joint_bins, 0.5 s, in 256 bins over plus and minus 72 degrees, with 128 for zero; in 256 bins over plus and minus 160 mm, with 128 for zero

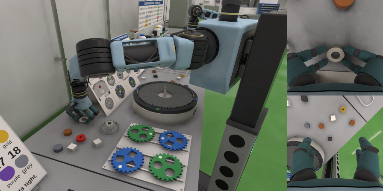R joints 90 89 -74 130 -79 102 -17, 343 -331 224, 0 0 -100, -50 -86 0, 112, tips 19 -66 131, 19 66 131, -19 66 131, -19 -66 131. L joints 93 63 -121 88 -87 61 46, 473 383 -8, -1 0 -100, 93 37 -1, 35, tips 19 26 110, 19 -25 110, -19 -25 110, -19 25 110. Torso joints 683. Base. Camera -170 751 503, 55 -69 -47, -77 -64 3

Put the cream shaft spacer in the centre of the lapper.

128 128 128 128 128 128 128 255 128 128 128 128 128 128 128 128 128 128 128 128 128 128 128 128 128 128 128 79 128 128 128 128 128 128 128 128 128 128 128 128 128 128 128 128
